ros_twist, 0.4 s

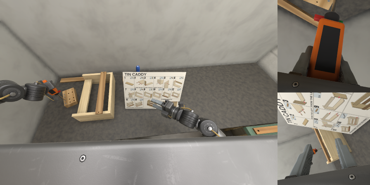R 391 -106 194, 60 72 -34, -22 -26 -94, 44. L 523 579 217, 63 43 -65, -57 82 0, 42. Base. Camera 119 -2 764, 53 -2 -85, -3 -100 0

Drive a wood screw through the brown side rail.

right_twist: {linear: {x: 0.000, y: 0.000, z: 0.000}, angular: {x: 0.00, y: 0.00, z: 0.00}}
right_gripper: {position: 0.044}
left_twist: {linear: {x: 0.000, y: 0.003, z: -0.018}, angular: {x: 0.00, y: 0.00, z: 0.00}}
left_gripper: {position: 0.032}
cmd_vel: {linear: {x: 0.000, y: 0.000}, angular: {z: 0.000}}
